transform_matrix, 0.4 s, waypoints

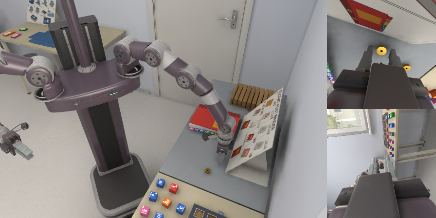R 220 -341 220, 81 56 -19, -9 -20 -98, 17. L 461 480 26, 0 -1 -100, 75 -66 1, 42. Base. Camera 1051 -42 1016, -70 27 -66, 40 92 -5
right matrix: 0.584 -0.091 0.807 0.220 -0.804 -0.199 0.560 -0.341 0.110 -0.976 -0.190 0.220; gripper: 0.017
left matrix: 0.659 0.752 0.004 0.461 0.752 -0.659 -0.007 0.480 -0.003 0.008 -1.000 0.026; gripper: 0.042
base: 0.000 0.000 0.000

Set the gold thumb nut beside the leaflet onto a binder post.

right matrix: 0.584 -0.091 0.807 0.221 -0.804 -0.198 0.560 -0.341 0.109 -0.976 -0.189 0.220
left matrix: 0.658 0.753 0.003 0.462 0.753 -0.658 0.002 0.480 0.003 0.001 -1.000 0.016
